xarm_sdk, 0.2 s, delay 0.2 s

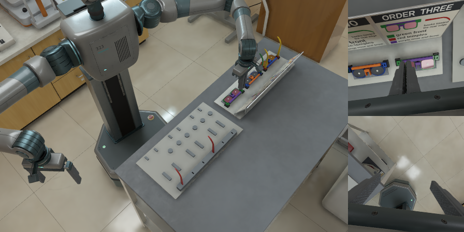R 502 -468 266, 0 1 -100, -64 -77 0, 128. L 495 470 87, 0 0 -100, 16 -99 0, 4. Base. Camera 1180 -359 1316, -50 30 -81, 59 80 -7
right.set_servo_cartesian([502.4, -467.7, 266.4, -179.8, 0.2, -40.0])
right.set_gripper_position(850)
left.set_servo_cartesian([494.9, 470.1, 86.5, 180.0, 0.1, 9.5])
left.set_gripper_position(26)
base.move(0.0, 0.0, 0.0)

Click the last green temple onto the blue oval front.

right.set_servo_cartesian([502.5, -467.7, 266.3, -179.8, 0.2, -40.0])
left.set_servo_cartesian([480.2, 538.9, 74.1, 180.3, 0.1, 9.5])
left.set_gripper_position(0)
base.move(-0.1, -0.1, 0.0)
